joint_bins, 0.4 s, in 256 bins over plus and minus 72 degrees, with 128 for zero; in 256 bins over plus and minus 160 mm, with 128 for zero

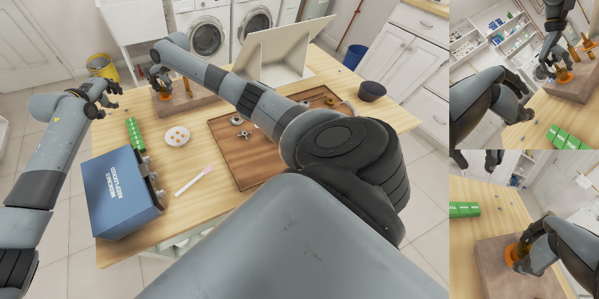R joints 51 35 -29 59 57 -60 -8, 757 -260 86, -2 3 -100, 92 39 0, 41, tips 17 18 124, 26 75 125, 6 76 125, -13 40 64. L joints 52 16 -41 70 46 -34 -1, 745 -80 148, 33 -33 -88, -62 63 -47, 32, tips 17 -23 124, 26 -71 125, 6 -71 124, -15 -71 121. Torso joints 726. Base. Head -40 57. Camera 104 -46 588, 42 -36 -83, -65 -76 0

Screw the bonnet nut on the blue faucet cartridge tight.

143 123 130 98 153 119 76 58 128 134 127 128 125 128 128 125 128 128 128 129 128 128 128 128 127 128 128 84 128 128 128 128 128 128 128 128 128 128 128 128 128 128 128 128 128 128
